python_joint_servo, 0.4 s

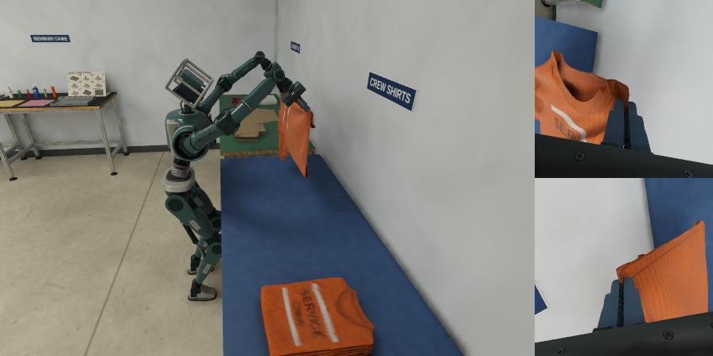R joints 131 40 -94 67 -91 83 -64, 606 -300 1366, 71 0 -70, -70 -1 -71, 3. L joints 131 43 -92 66 -91 84 -67, 601 326 1367, 71 0 -70, 70 -1 71, 4. Torso joints 404. Base. Camera 236 -1674 1756, 12 87 -47, 99 -13 1
right.servo_j([2.290, 0.704, -1.632, 1.165, -1.582, 1.454, -1.120])
right.gripper.move(0.003)
left.servo_j([2.281, 0.753, -1.604, 1.161, -1.588, 1.464, -1.168])
left.gripper.move(0.004)
torso.move(0.404)
base.move(0.000, 0.000, 0.000)

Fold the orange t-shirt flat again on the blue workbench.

right.servo_j([2.163, 0.621, -1.633, 1.006, -1.671, 1.216, -1.173])
right.gripper.move(0.001)
left.servo_j([2.166, 0.673, -1.618, 1.012, -1.666, 1.216, -1.209])
left.gripper.move(0.001)
